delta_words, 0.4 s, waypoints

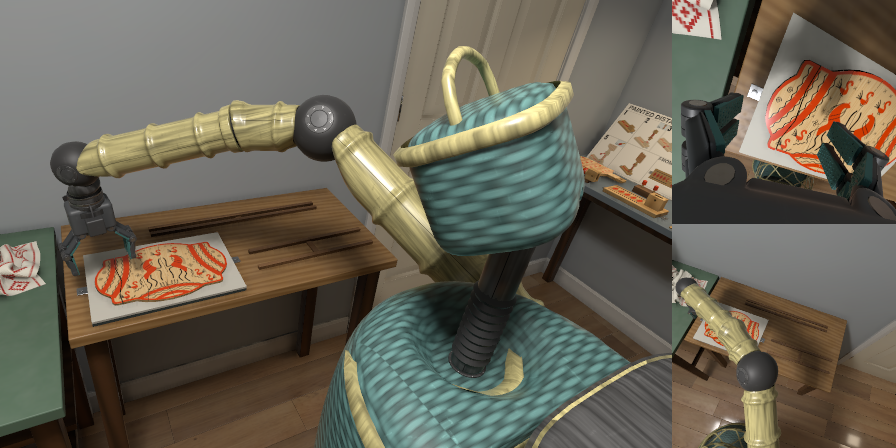R -437 652 803, 5 100 3, 81 -6 59, 102. Base. Camera 1516, 6 53 85, 99 -12 0

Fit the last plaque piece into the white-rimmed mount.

R right 8 up 59 near 18 tipnear 2 tipleft 3 open 10 B500500500
